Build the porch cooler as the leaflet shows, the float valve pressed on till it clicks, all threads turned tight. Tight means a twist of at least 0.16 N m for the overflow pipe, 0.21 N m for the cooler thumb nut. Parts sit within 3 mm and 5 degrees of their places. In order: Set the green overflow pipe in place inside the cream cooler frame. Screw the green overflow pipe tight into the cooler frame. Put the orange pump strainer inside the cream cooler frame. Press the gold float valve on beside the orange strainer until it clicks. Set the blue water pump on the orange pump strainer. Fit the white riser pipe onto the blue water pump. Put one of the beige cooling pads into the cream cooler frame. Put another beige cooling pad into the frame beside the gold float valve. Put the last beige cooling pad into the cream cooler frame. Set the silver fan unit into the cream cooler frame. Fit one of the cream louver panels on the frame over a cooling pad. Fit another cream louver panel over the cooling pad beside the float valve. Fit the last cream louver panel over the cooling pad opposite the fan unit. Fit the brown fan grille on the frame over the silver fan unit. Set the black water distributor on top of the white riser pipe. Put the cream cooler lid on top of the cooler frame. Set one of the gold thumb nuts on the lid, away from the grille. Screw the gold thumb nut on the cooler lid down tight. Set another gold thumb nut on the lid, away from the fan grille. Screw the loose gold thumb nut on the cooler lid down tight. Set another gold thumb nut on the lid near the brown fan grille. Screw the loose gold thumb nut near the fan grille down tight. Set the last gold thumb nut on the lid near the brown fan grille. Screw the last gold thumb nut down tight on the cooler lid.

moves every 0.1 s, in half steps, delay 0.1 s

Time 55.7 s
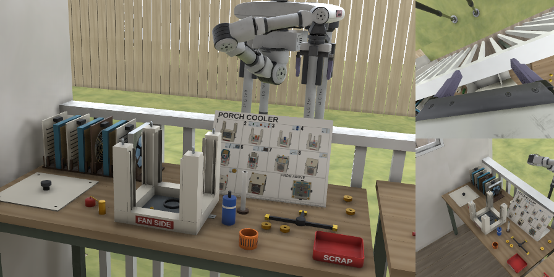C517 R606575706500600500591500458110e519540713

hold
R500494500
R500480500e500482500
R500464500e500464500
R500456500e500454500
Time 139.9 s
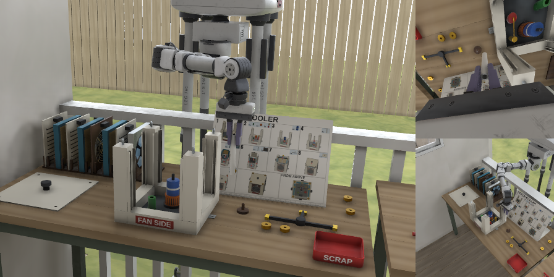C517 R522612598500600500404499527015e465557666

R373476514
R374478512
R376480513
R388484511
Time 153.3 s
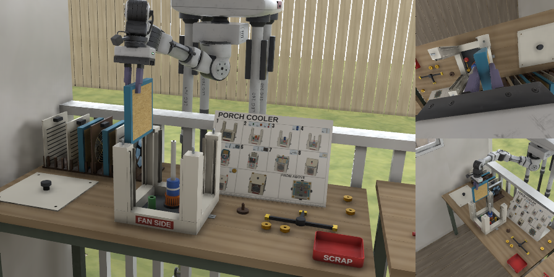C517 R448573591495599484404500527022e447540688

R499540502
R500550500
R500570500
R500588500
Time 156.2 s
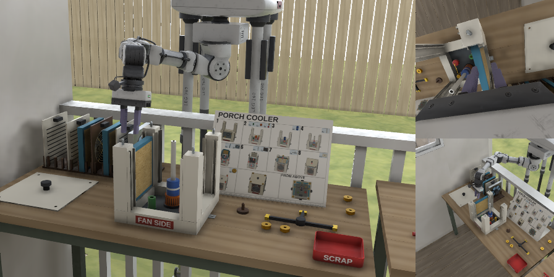C517 R443605598496599484404500527032e435554698

R423502613
R423506613
R423504613
R423504613
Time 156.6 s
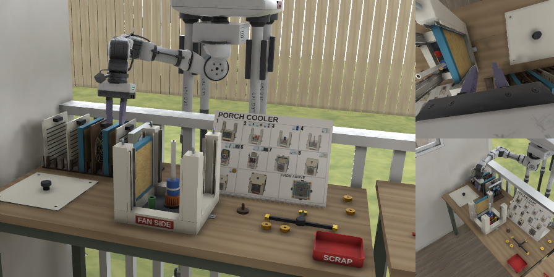C517 R427605621496599484404500527033e425553721

R423504613
R424504611
R424504611
R424506611e504518598
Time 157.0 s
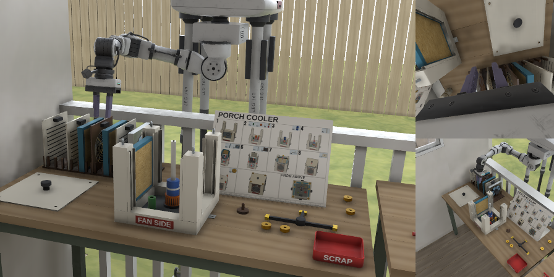C517 R411606644496599484404501527033e422555744

R424506611
R427504605
R433504595
R451516570
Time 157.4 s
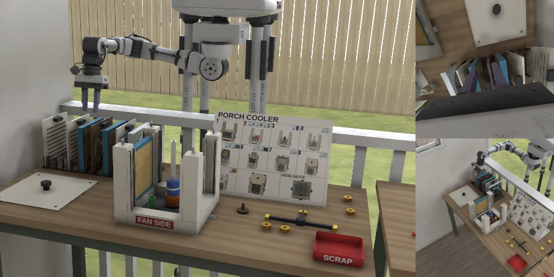C517 R396607666496599484404501527033e423558763

R469526545
R486526522
R494518508
R500512500
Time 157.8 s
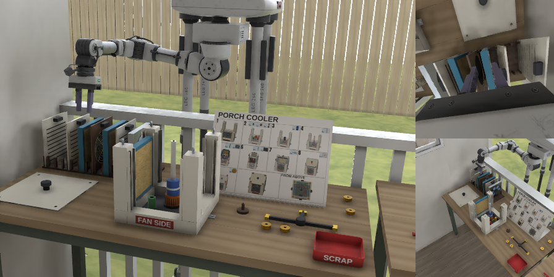C517 R389611677496599484404501527033e425561771

R501508498
hold
R500502500
hold
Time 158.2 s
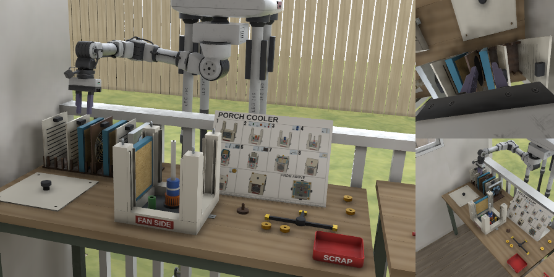C517 R389612677496599484404501527033e425561771

hold
R501520503
R502542505499500502500
R502556505
R501554503
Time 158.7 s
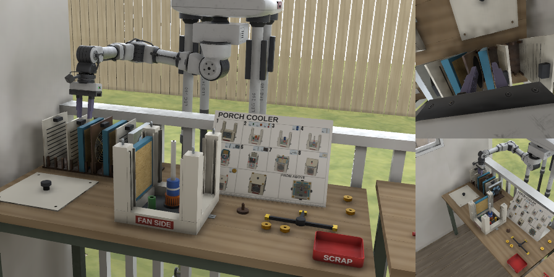C517 R389618678496599484404500527033e425563772

R500554500
R500548500
R500534500
R499518502500500500485
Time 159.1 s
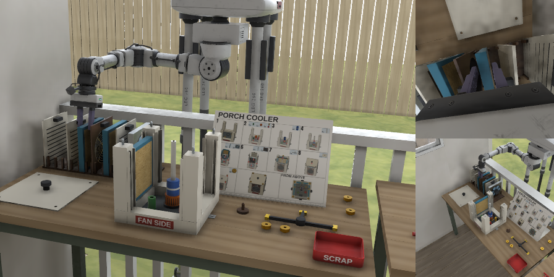C517 R389627678496599484404500527033e425569772

R499508502
R500504500
hold
hold
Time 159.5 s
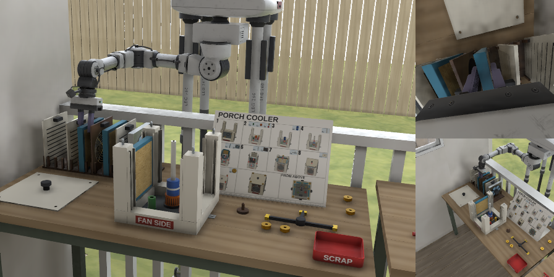C517 R389630678496599484404500527022e425570772

hold
R500500500
R500500500500500500495
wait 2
R500472500
R500440500
R500400500
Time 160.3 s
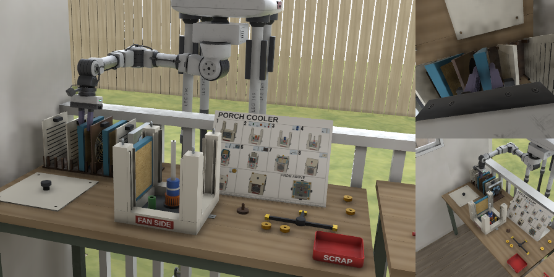C517 R389627678495599484404500527022e425569772

R500378500
R500364500
R501364498
R508366493
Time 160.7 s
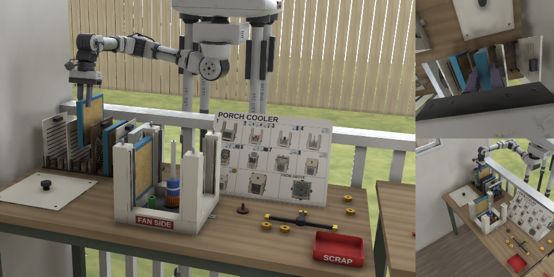C517 R389602678496599483404500527022e426558771

R519372482
R545392459
R568418436
R587446418
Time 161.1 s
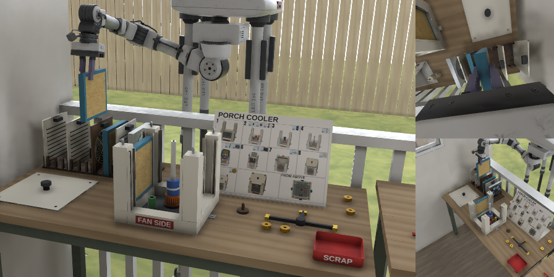C517 R395578672496598483404500527022e427545766

R595466411
R598474408
R598476408e499480419
R598474408e495500408
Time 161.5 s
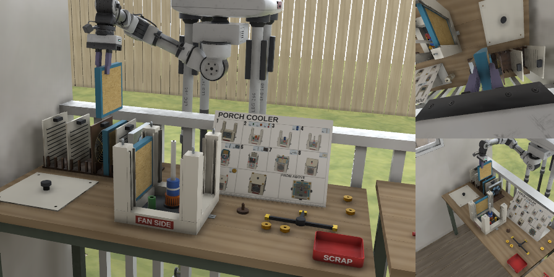C517 R414570654495599484404500527022e428537753

R598474408e500500402
R596474407
R598474408
R598474408e526492393
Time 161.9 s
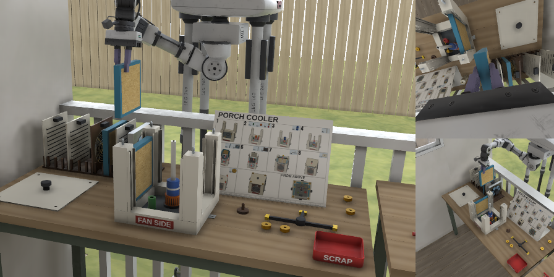C517 R434565635495599484404500527022e429535734

R598474408e532498389
R598474408e542494392
R597474410
R597474410
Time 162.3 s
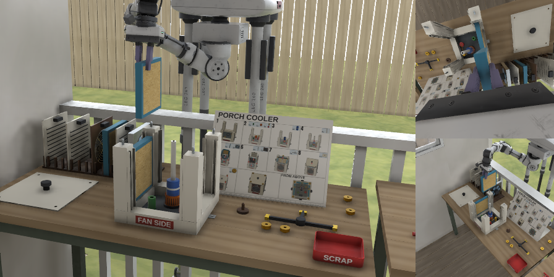C517 R452560619495599484404500528022e436533712

R598474408
R598474408
R598474408
R598478408
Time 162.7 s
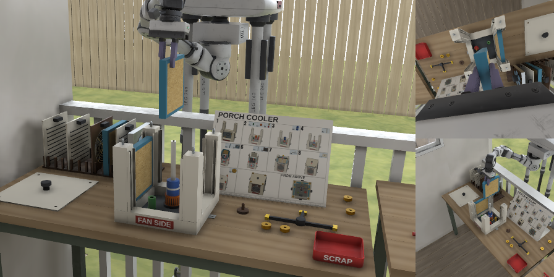C517 R475554598495599484404500528022e451529691

R595488409
R583520421
R566554435
R538576460
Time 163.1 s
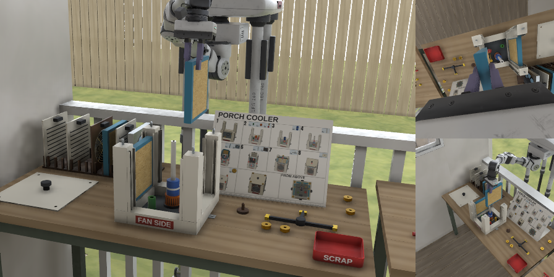C517 R494555581495599484404500527022e473530673

R517576481
R504554495
R500530500
R500512500
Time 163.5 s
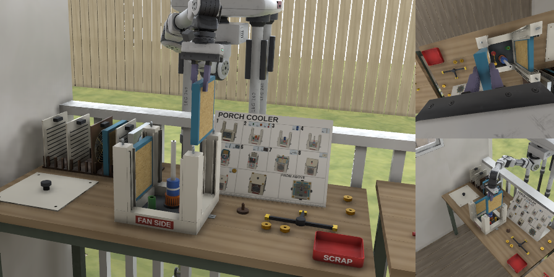C517 R498568577495598483404500528022e474536669

R499506502
hold
hold
R500500500
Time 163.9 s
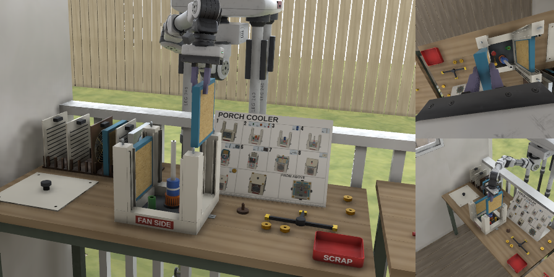C517 R498570577495598483404500527022e473537669

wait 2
R499504502
R499510502
R497514501
R500512500
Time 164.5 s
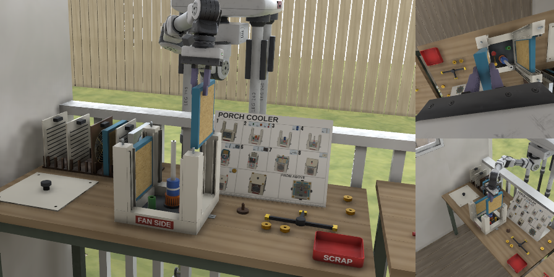C517 R497571577495598483404500527022e472538670

R500512500
R502510501
R500506500
hold
